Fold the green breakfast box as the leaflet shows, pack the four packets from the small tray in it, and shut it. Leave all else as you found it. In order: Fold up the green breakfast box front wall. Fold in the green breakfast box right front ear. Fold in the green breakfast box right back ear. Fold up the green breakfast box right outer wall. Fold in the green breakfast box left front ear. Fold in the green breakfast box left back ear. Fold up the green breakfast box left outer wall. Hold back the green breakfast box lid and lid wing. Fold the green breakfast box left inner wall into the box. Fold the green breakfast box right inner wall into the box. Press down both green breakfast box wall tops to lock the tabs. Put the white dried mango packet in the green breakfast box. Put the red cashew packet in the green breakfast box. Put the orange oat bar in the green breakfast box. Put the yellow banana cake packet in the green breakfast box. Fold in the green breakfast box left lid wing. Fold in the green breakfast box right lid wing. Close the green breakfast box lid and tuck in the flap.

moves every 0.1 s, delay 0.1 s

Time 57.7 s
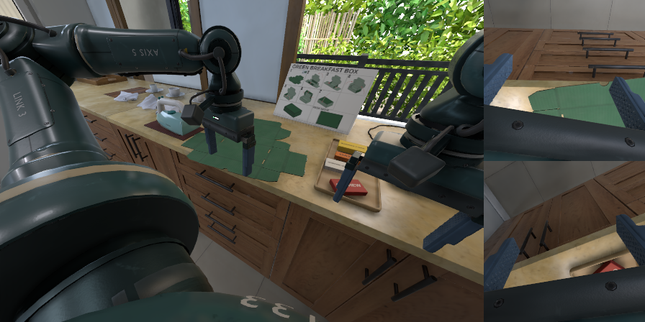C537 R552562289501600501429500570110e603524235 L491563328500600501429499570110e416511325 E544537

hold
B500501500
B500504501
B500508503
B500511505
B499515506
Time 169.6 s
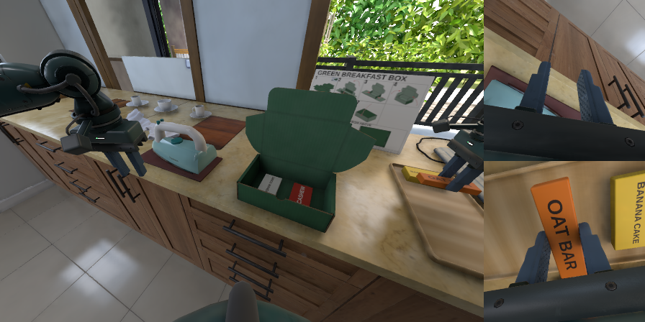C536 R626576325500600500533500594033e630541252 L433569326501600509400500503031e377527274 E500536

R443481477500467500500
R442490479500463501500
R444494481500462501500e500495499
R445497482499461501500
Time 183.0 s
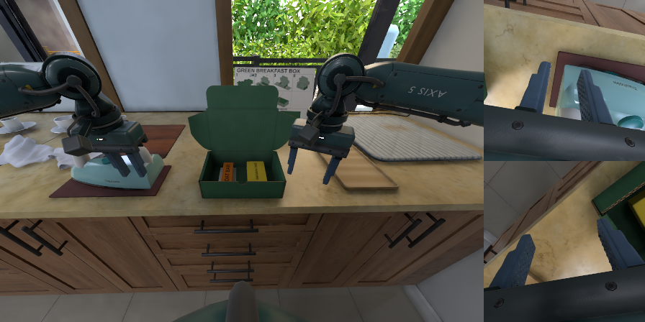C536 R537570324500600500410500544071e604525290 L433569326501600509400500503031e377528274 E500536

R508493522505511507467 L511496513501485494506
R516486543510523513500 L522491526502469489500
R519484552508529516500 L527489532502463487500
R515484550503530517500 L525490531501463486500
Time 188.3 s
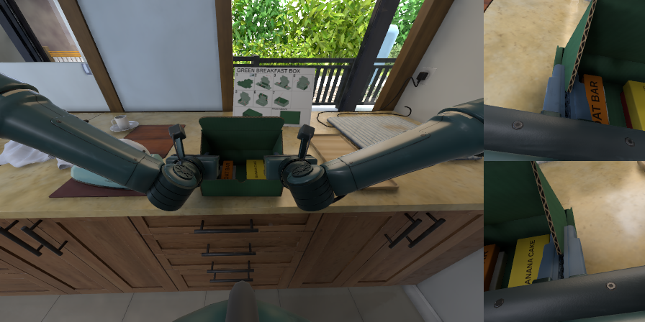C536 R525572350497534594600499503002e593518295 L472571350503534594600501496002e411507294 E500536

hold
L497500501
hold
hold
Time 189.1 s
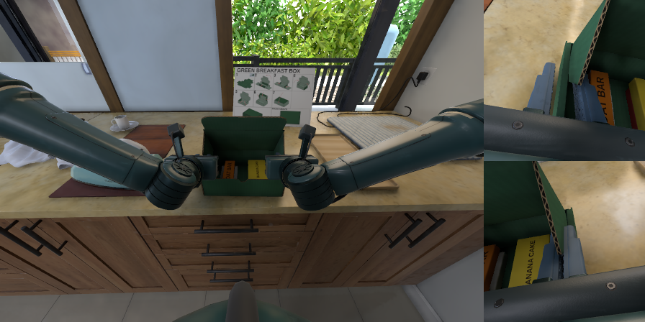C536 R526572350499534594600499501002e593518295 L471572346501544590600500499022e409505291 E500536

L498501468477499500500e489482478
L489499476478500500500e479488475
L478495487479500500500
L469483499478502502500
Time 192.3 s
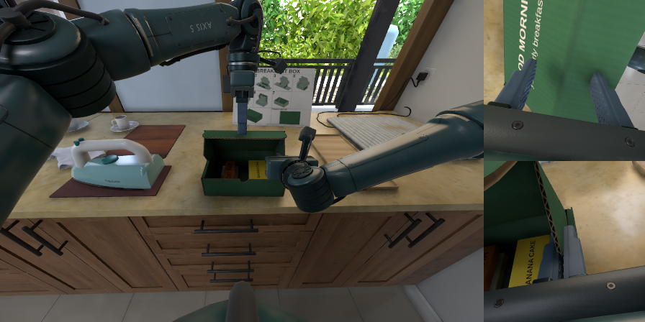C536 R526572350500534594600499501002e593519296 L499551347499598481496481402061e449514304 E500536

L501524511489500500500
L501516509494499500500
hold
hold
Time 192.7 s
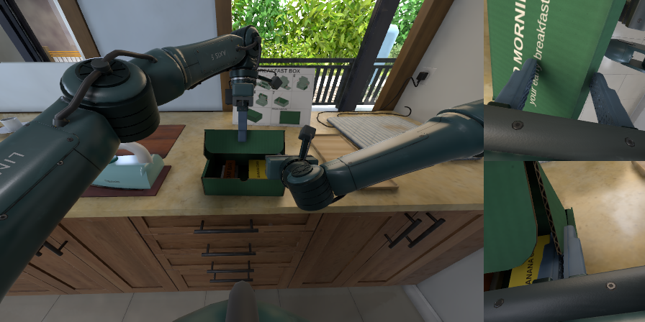C536 R526572350500534594600499501002e593519295 L499557349499595469497469405061e459521306 E500536

hold
R499500499500499500520
hold
hold
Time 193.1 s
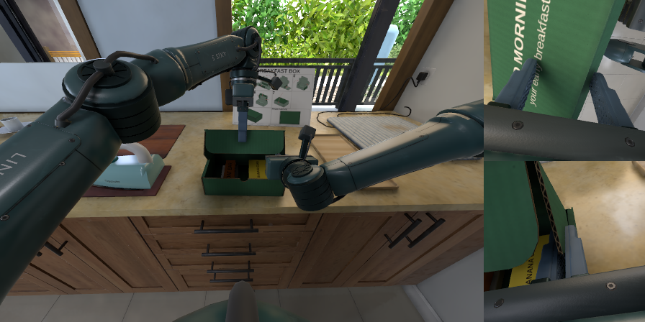C536 R526572350499534594600499501013e593519296 L499557349499595469497469405061e459521306 E500536

hold
hold
hold
R501500493496502501500
R501500481489504501500e499489495
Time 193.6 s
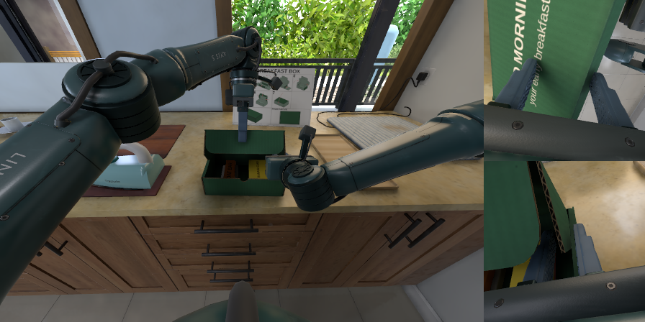C536 R526572350499534594600499501022e593518295 L499557349499595469497469405061e458521306 E500536

R501500472483504501500e502485491
R500500467478502501500e507484487
R506500471477501501500e516488482
R516498481478500501500e525494477
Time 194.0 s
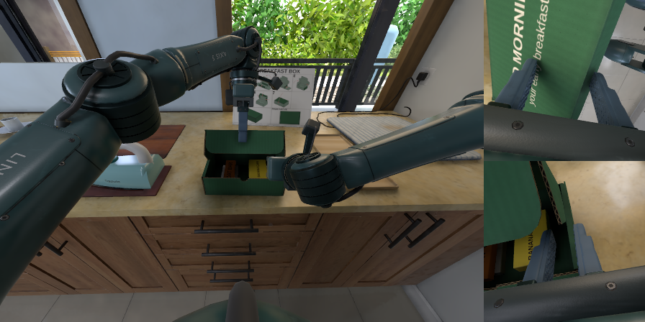C536 R526572338503558581600500497022e596512290 L500557349499595470497469405061e458521306 E500536

R531495495479500503540e540504468
R547491508478499507540e551517459 L500501502
R548491523476498511540e542522466
R534492539476497513540
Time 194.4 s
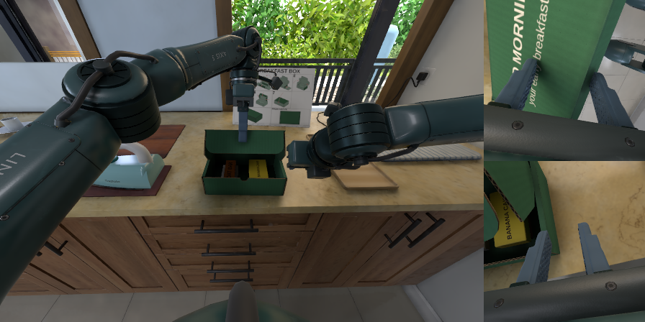C536 R542569337497581559600506496041e614518275 L499557349499595470497470405061e458521306 E500536

R518494549478496512540
R506497549481496511540
R500498547483496510537
R495501542485496509500
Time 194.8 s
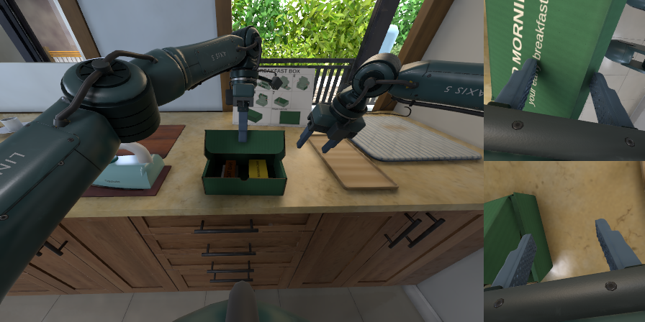C536 R548566357479593530597523497077e607521285 L500557349499595470497470405061e458521306 E500536

R488504536487496508500
R484506532488496507500
R481507530489497507500
R468514524492498506500
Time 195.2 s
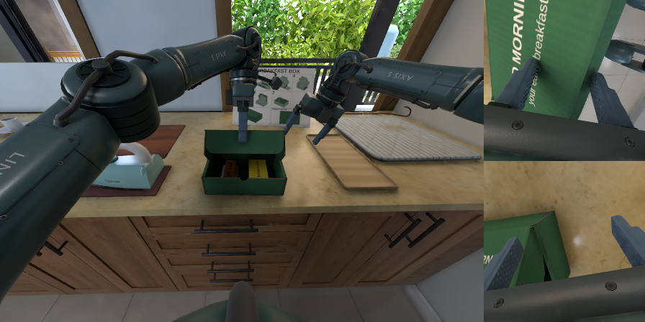C536 R543568372466594509594534498100e590527300 L500557349499595470497470405061e458521306 E500536

R451523515495498504500
R448535502497499501500
R456542490
R474533486
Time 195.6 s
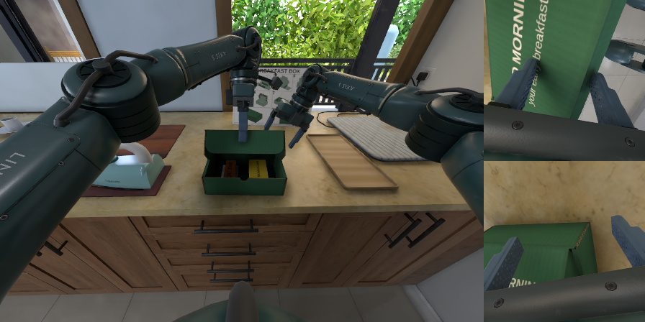C536 R524579376461592500592539497100e577534307 L500557349499595470497470405061e458521306 E500536

R490516487e512499495
R499505492
hold
hold
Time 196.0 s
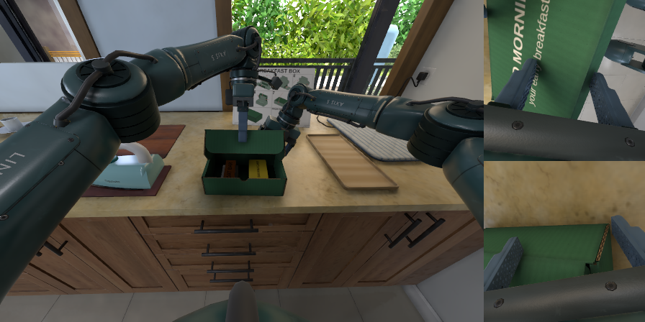C536 R519586372461592502592539496100e580533306 L499557349499595469497469405061e458521306 E500536

L500506499506500500500
L499510496512500500500
L499512494514500499500
L499513494515500499500
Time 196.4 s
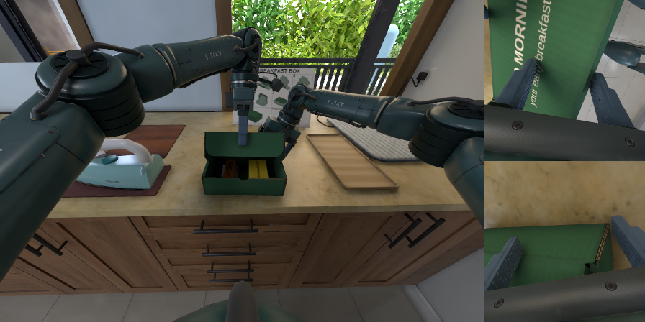C536 R519586372461592502592539496100e580533306 L500560347499598479497479402061e447517306 E500536

L499514494516500499500
L499512495515500499500e475486493
L499508497509500500500
L499504500504500500500
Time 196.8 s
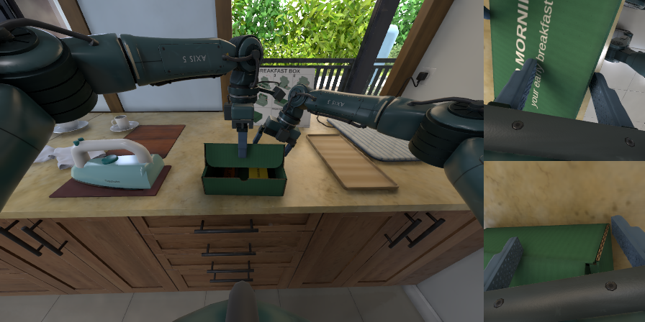C536 R519586372461592502592539496100e580534306 L500564344500600500496500400061e437512304 E500536

hold
hold
L499507502507499500500
L499513501513500500500
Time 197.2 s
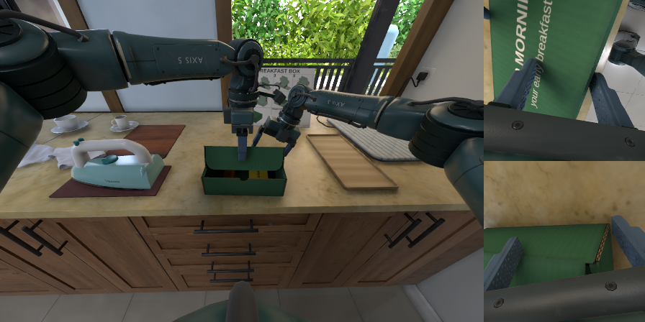C536 R519586372461592502592539496100e580534306 L499565344500600502496502400061e435511303 E500536

L499514499515500499500
L499512499514500499500
L499511499513500499500
L499512499513500500500
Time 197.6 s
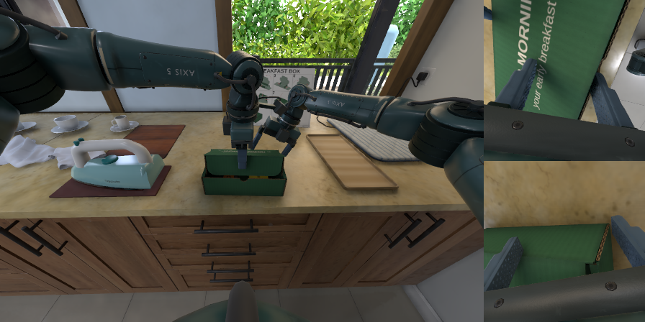C536 R519586372461592502592539496100e580534306 L499570343501598521497521402061e430509301 E500536

L499512498513500500500
L499511498512500499500
L499507499508500499500
hold
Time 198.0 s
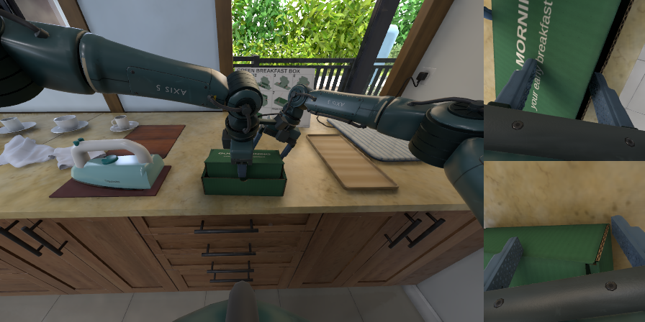C536 R519586372461592502592539496100e580534306 L499575342502593537497537407061e429506299 E500536

hold
hold
L500504501491500501506
L500505500482500502516
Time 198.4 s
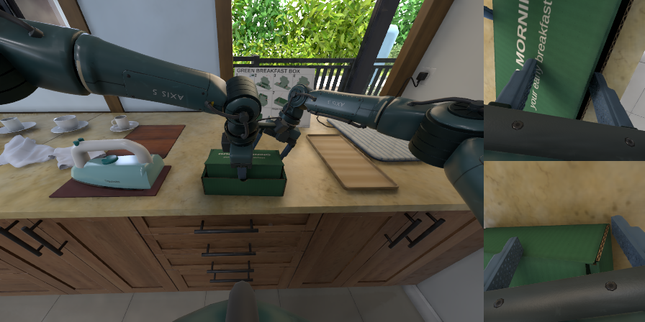C536 R519586372461592502592539496100e580534306 L499575342502593537497537407060e429507300 E500536

L500508498479500501500
L500509494480500500500
R501500499500499500500 L500510494483500501500
L500510496487500501500
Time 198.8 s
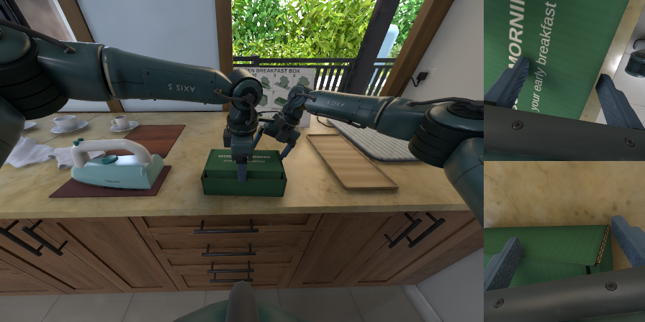C536 R519586371461592501592539497100e580534306 L499577340501600509497509401076e432514304 E500536

R501499500 L500510498492500500500
L500509499
hold
L500509498498500501500
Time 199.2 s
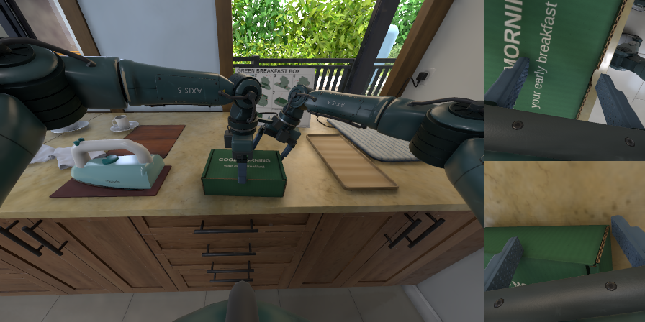C536 R519586371461592502592539497100e580534306 L500579340501600502497502400076e433516306 E500536

hold
hold
R506482509499499493510 L496486498497501500534
R514464516499499486500 L490466496497503500500e494485492
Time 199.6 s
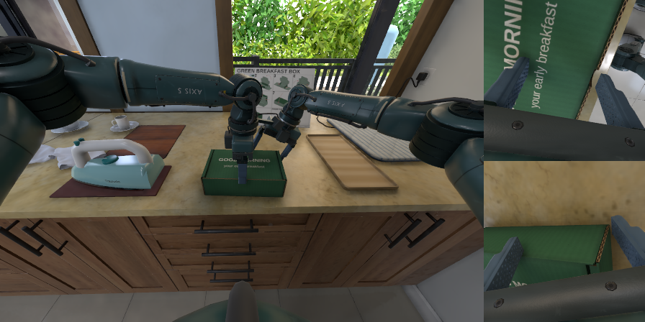C536 R519585371462592501592538497100e578532307 L499579340500600503497503400076e433515305 E500536

R522455511500500485500 L476458494498507500500
R531459499500500488500 L463465489498512500500
R539467490500500491500 L455474488499514500500
R542473484500500493500 L452479487499515500500
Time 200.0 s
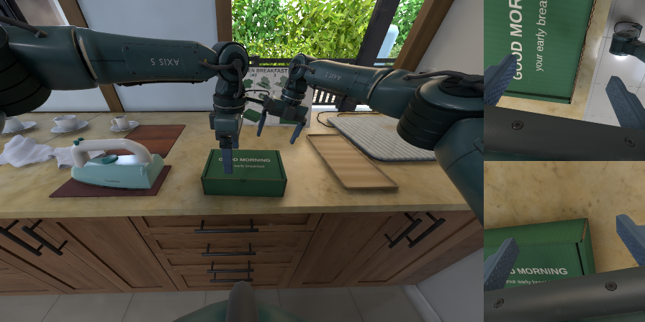C536 R530567374481598501598519497110e574522305 L487563337500600500484500401110e420509299 E500536

R542475480500500494500 L451481486499515500500
R539478479499500495500 L454483487499514500500e461499479
R524487486499500497500 L471490492500509501500
R509496496 L490497498
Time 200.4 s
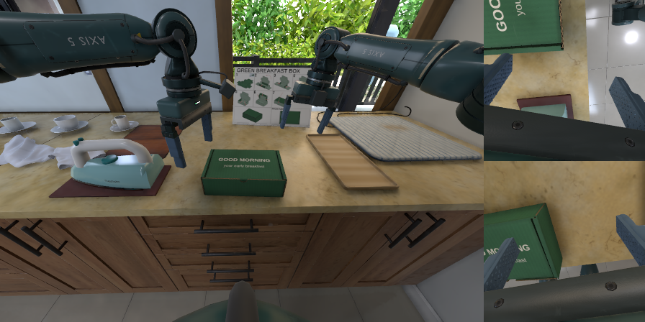C536 R547557366489599501599511496110e586516298 L467555331501600500464501407110e404509291 E500536

hold
L500501501
hold
hold
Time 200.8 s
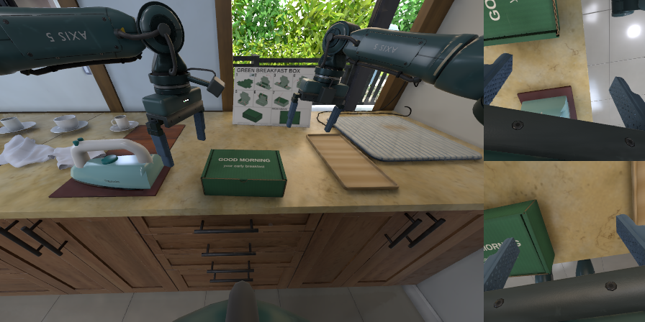C536 R548557365489599500599511497110e586516298 L466555331500600500463500407110e404509291 E500536

hold
hold
hold
hold
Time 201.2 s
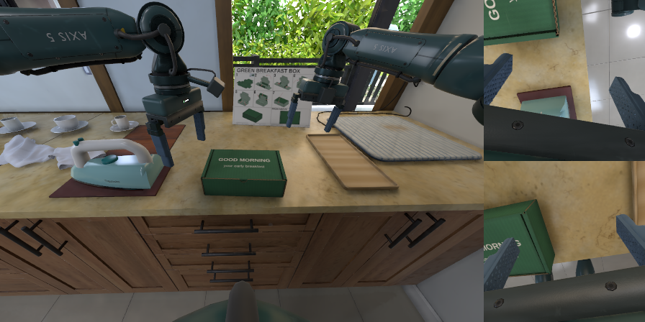C536 R548557365489599500599511497110e586516298 L466555331500600500463500407110e404509291 E500536

hold
hold
hold
hold
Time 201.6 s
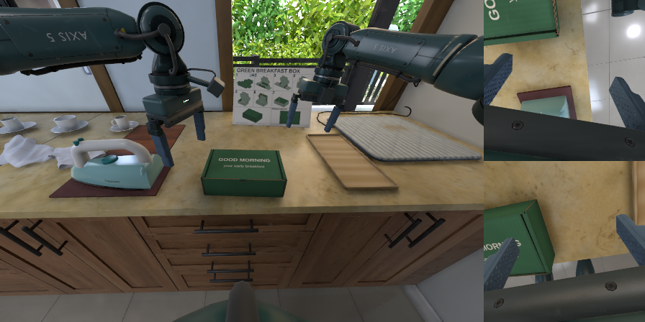C536 R548557365489599500599511497110e586516298 L467555331500600500463500407110e404509291 E500536

done
